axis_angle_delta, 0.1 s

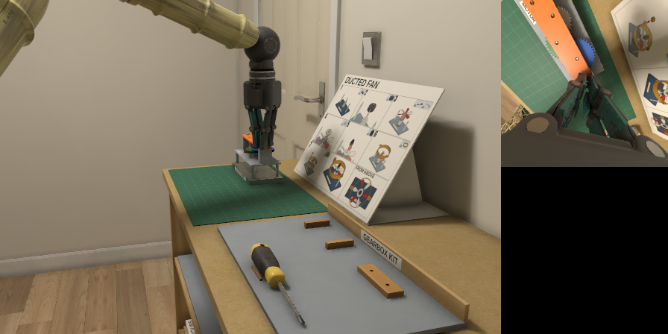R 856 -309 113, 1 0 -100, 3 -100 0, 8. Base. Camera -169 -917 360, 82 52 -25, 53 -85 -1

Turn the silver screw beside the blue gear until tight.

position: 0.1 0.0 0.0; rotation: 0.13 -0.16 0.98 0.5; gripper: 2.3
base: 0.0 0.0 0.0
